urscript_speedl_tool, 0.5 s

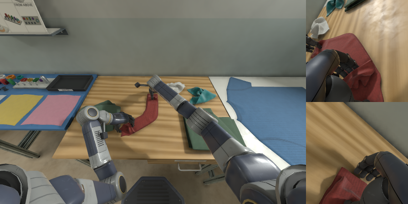R -5 586 579, 0 100 0, 1 0 100, 55, tips 15 12 124, 21 82 125, 4 82 125, -13 82 122, -28 84 109. L -158 585 307, 5 100 2, -87 5 -49, 60, tips 15 -9 124, 21 -84 125, 4 -84 125, -13 -85 122, -28 -87 110. Base. Head 0 49. Camera 726, 0 75 66, 100 0 0

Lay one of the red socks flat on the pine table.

speedl(in_tool([0.000, 0.001, -0.050, 0.00, 0.00, 0.00]), a=5) # right
rq_move(110) # right
set_thumb([0.000, 0.000, 0.000]) # right
set_index([0.000, 0.000, 0.000]) # right
set_middle([0.000, 0.000, 0.000]) # right
set_ring([0.000, 0.000, 0.000]) # right
set_little([0.000, 0.000, 0.000]) # right
speedl(in_tool([0.000, 0.002, -0.051, 0.00, 0.00, 0.00]), a=5) # left
rq_move(95) # left
set_thumb([0.000, 0.000, 0.000]) # left
set_index([0.000, 0.000, 0.000]) # left
set_middle([0.000, 0.000, 0.000]) # left
set_ring([0.000, 0.000, 0.000]) # left
set_little([0.000, 0.000, 0.000]) # left
set_base([0.000, 0.000, 0.000])
set_head([0.00, 0.00])
